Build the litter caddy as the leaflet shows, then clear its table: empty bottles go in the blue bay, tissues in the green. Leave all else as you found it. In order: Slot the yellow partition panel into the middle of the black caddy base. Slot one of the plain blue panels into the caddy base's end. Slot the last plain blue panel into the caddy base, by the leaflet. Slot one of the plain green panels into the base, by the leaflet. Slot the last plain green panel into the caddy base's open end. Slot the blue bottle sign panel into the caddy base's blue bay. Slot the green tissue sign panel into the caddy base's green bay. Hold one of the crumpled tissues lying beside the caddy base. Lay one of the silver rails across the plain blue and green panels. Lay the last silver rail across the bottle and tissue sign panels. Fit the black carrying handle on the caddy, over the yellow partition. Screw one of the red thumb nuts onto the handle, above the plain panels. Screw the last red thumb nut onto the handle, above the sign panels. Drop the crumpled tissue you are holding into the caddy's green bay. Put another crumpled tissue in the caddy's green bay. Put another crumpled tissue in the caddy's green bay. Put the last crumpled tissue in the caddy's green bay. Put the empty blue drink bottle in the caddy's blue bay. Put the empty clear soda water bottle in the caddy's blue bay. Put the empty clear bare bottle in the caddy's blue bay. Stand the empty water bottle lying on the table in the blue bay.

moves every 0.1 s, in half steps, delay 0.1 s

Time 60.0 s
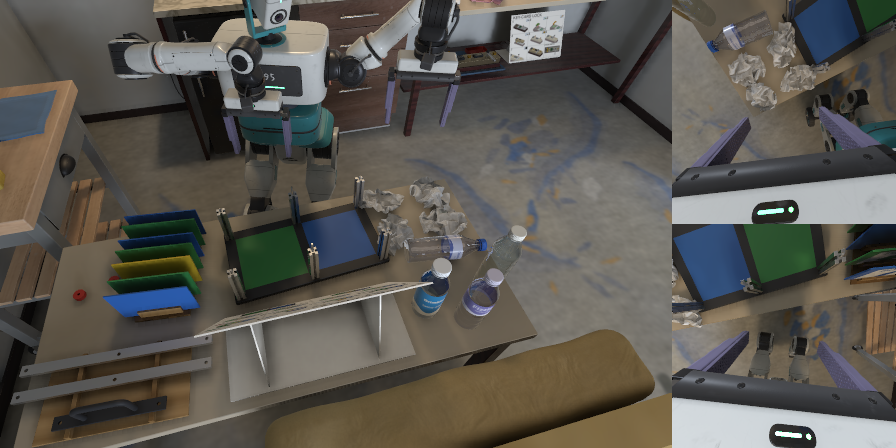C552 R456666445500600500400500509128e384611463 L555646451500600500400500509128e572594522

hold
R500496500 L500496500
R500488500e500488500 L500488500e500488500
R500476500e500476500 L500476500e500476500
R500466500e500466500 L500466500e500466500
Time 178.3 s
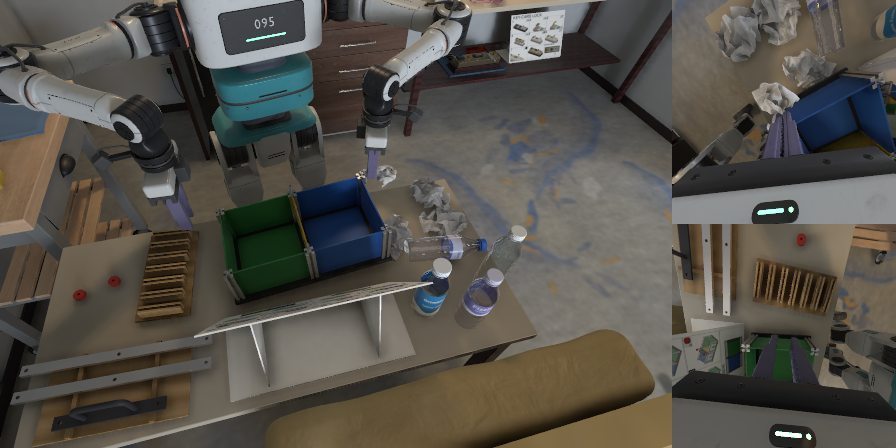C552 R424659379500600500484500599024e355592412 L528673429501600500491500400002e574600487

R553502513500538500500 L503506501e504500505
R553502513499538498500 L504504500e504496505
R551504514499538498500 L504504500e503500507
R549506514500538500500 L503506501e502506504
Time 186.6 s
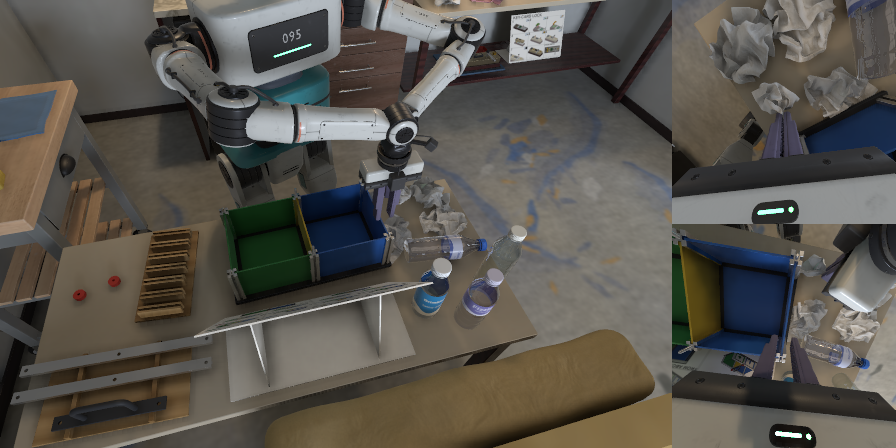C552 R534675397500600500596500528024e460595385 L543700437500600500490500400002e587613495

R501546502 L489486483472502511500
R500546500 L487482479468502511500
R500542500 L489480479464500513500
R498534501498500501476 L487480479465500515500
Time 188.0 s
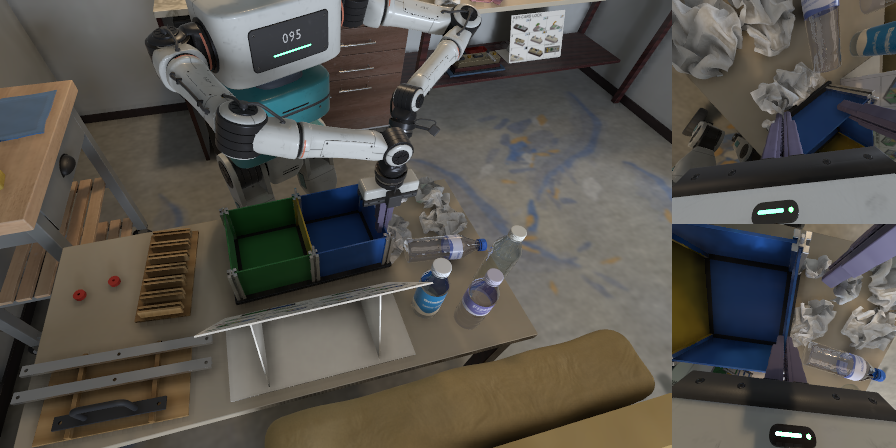C552 R534689397500600500596500528003e462602386 L539693429485590459493458410002e591615517

R500490500
R500488500
R500488500
R500488500
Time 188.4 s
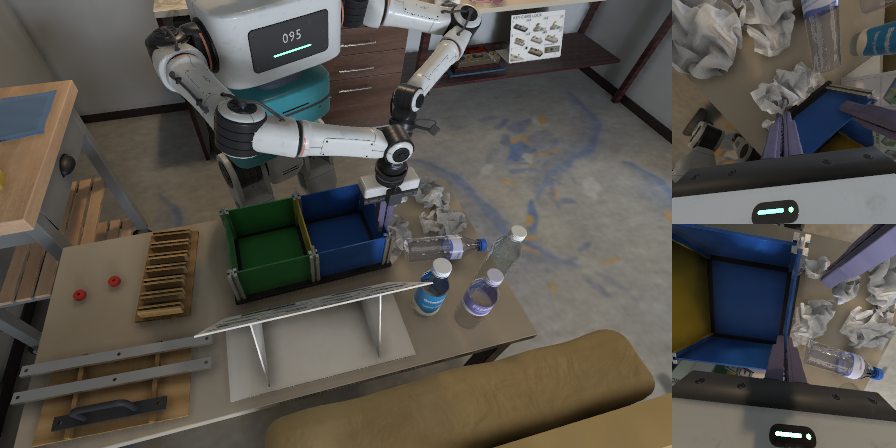C552 R534687397500600500596500528003e462601386 L539693429485590459493458409002e591615517

R500488500
R500488500
R500490500
R500490500
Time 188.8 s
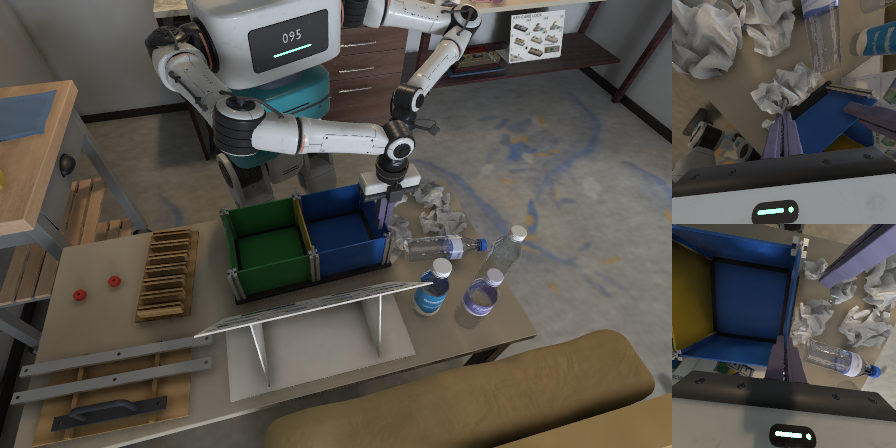C552 R534685397500600499596500528003e462600385 L539693429485590459493458409002e591615517

R500490500
R500488500
R500488500
R500490500
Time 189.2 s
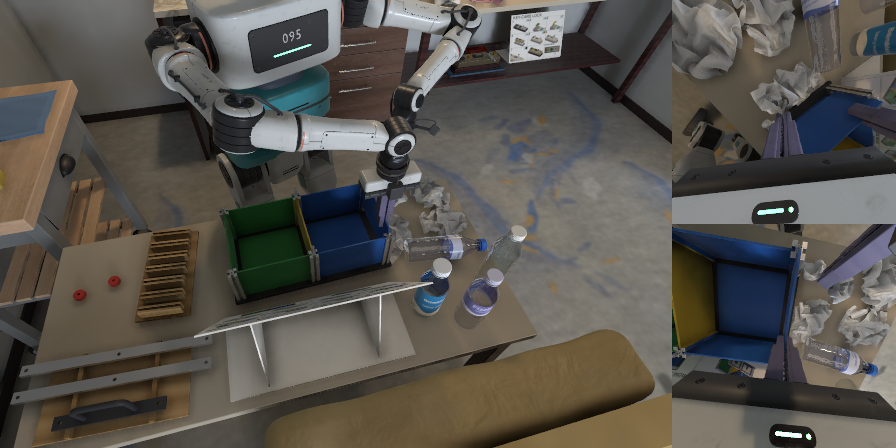C552 R534682397500600499596500528003e461599385 L539693429485590459493458409002e591615517

R500490500
R500488500
R500488500
R500490500
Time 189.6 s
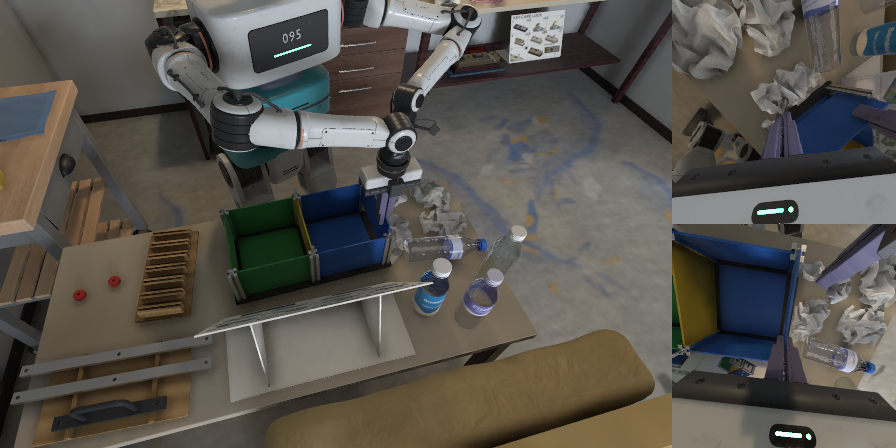C552 R534680397500600500596500528003e461598385 L539693429485590459493458409002e591615517

R500490500
R500488500
R500490500
R500490500e498488501
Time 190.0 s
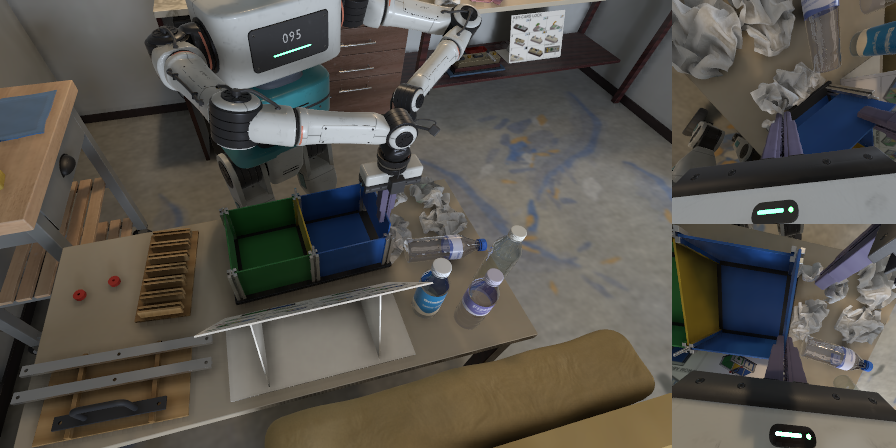C552 R534677397500600500596500528003e461596385 L539693429485590459493458409002e591615517

R500492500
hold
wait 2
L499500498
L500498494498500501500
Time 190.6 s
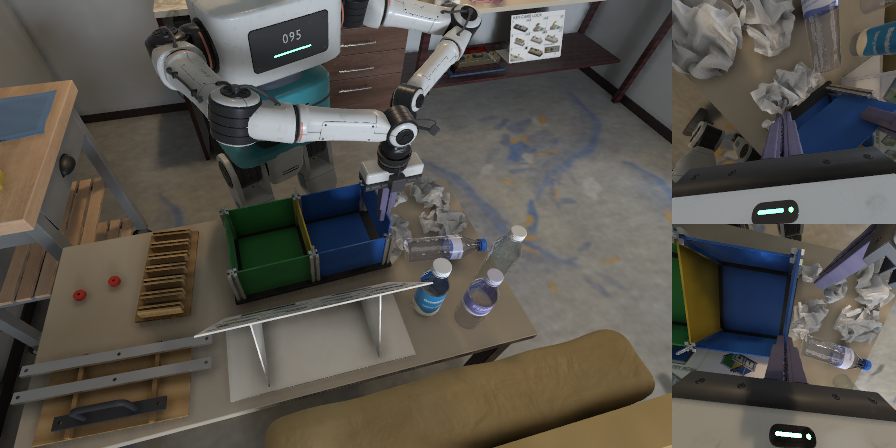C552 R534676397500600499596500528003e461595385 L539693429485590459493458409002e591615517

L500498489496500502500
L499498487496500502500
L499496487496500502500
L502496488496500502500
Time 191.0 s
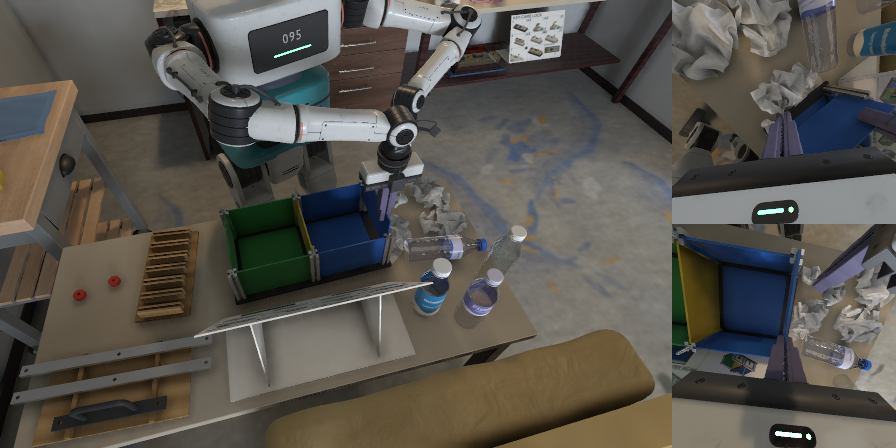C552 R534676397500600499596500528003e461595385 L539692428484589458494456410002e591615517

L502496488496500502500
L501496487496498502500
L501496487
L502496488496500502500
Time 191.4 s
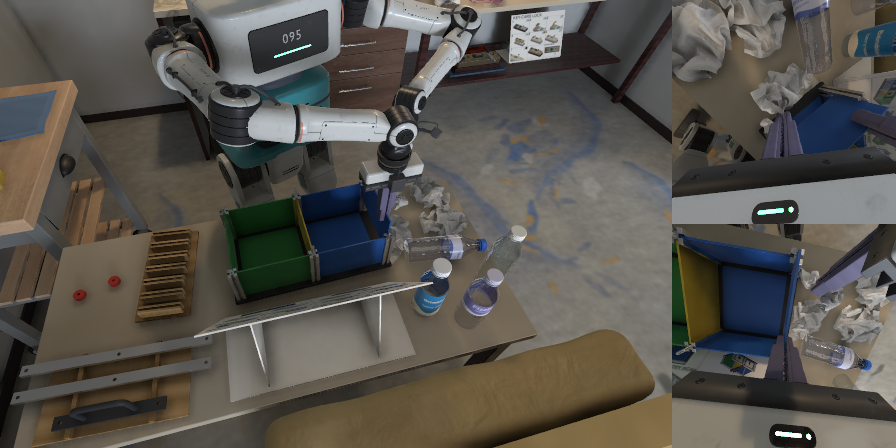C552 R534676397500600499596500528003e461595385 L539692425483588456495454411002e591615516

L502494488
L502492488494500500500
L501492487494500500500
L504490488494500500500
